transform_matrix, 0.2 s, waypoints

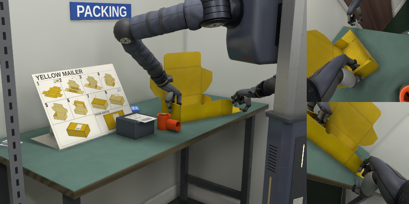R 367 -158 42, 38 7 -92, 91 16 38, 10, tips 17 29 106, 18 65 108, 6 43 75, -10 40 66, -21 39 60. L 458 156 49, 4 6 -100, -8 100 6, 3, tips 16 -36 123, 24 -54 122, 7 -54 121, -10 -43 55, -22 -42 51. Base. Camera -991 974 486, 87 -43 -23, -44 -90 0
right matrix: -0.177 0.909 0.379 0.367 0.984 0.164 0.065 -0.158 -0.003 0.384 -0.923 0.042; gripper: 0.010; thumb: 0.017 0.029 0.106; index: 0.018 0.065 0.108; middle: 0.006 0.043 0.075; ring: -0.010 0.040 0.066; little: -0.021 0.039 0.060
left matrix: -0.996 -0.076 0.038 0.458 -0.074 0.995 0.063 0.156 -0.042 0.060 -0.997 0.049; gripper: 0.003; thumb: 0.016 -0.036 0.123; index: 0.024 -0.054 0.122; middle: 0.007 -0.054 0.121; ring: -0.010 -0.043 0.055; little: -0.022 -0.042 0.051
base: 0.000 0.000 0.000

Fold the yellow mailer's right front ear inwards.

right matrix: -0.176 0.908 0.381 0.370 0.984 0.164 0.064 -0.159 -0.004 0.386 -0.923 0.038; index: 0.018 0.065 0.107; ring: -0.010 0.040 0.067
left matrix: -0.997 -0.076 0.028 0.456 -0.074 0.995 0.066 0.159 -0.033 0.063 -0.997 0.038; gripper: 0.000; thumb: 0.021 -0.076 0.100; index: 0.021 -0.042 0.117; middle: 0.005 -0.042 0.116; ring: -0.010 -0.043 0.056
